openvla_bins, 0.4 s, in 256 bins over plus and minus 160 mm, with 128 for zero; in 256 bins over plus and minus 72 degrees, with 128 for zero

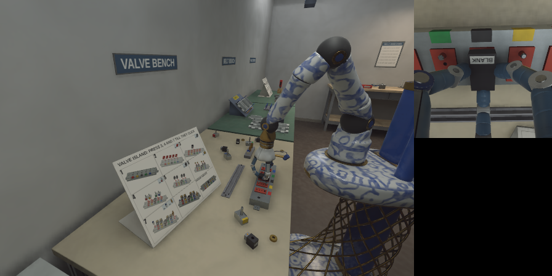R 263 175 917, -1 92 38, -82 22 -53, 29, tips 0 -24 146, 20 11 146, -18 11 145. Base. Camera 565, 1 -92 -38

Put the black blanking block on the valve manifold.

128 130 129 128 128 128 26 128 134 125 122 125 123 133 124 124 128 128 128
